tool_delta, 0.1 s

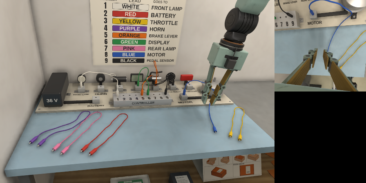R 353 442 764, -12 99 -2, 99 12 -2, 27. Base. Camera 1414, 3 49 87, 100 -6 0

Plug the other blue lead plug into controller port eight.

R477514500498478505500 B500500500
